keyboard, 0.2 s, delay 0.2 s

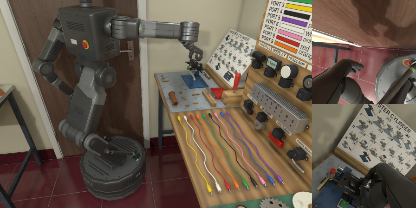R 276 516 1357, 3 100 6, 99 -4 15, 0, tips 18 36 106, 19 54 108, 7 45 64, -10 42 58, -22 41 52. L -603 952 1264, 38 83 -41, 71 -54 -45, 96, tips 15 12 123, 21 -106 124, 4 -106 125, -13 -107 122, -28 -104 102. Base. Camera 1484, 0 54 84, 100 0 0

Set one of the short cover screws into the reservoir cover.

R> d1 f2 w1
